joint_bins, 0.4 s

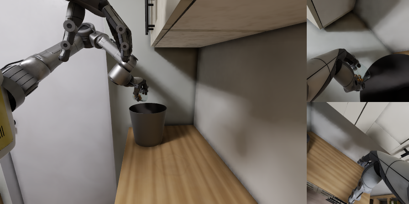R joints 119 60 -66 105 -85 97 -107, 482 -71 464, 0 0 -100, 100 0 0, 104, tips 9 -10 133, 25 112 135, 7 113 135, -11 113 131. L joints 127 72 -129 115 -122 94 -67, 575 443 263, 12 47 -87, -53 -71 -46, 47, tips 13 -17 134, 25 -81 136, 6 -80 135, -11 -78 131. Torso joints 769. Camera 578 -418 451, 7 96 -25, 100 -7 0

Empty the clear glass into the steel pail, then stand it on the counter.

128 128 128 128 128 128 128 255 128 128 128 128 128 128 128 128 128 128 128 128 121 121 134 113 136 129 65 80 128 128 128 128 128 128 128 128 128 128 128 128 128
